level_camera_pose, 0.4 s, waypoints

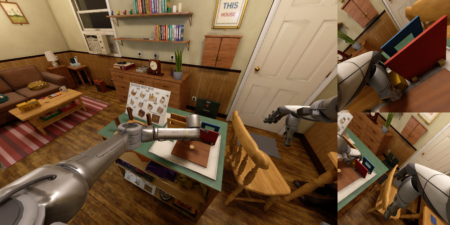R 430 333 315, 0 100 0, 20 0 98, 104, tips 9 -10 133, 25 112 135, 7 113 135, -11 113 131. L 193 625 572, -2 100 5, -44 3 -90, 44, tips 12 -9 134, 16 -91 135, 7 -47 80, -11 -43 71. Base. Head 11 37. Camera 678, 0 61 79, 100 0 0
R607583329500600500520500598104t500500500i500500500m500500500r500500500 L548656393498600505456503410044t500500500i500500500m500500500r500500500 B500500500 E500500

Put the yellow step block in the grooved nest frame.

L548656393498600505456503410035t501495500i500509500 E499500
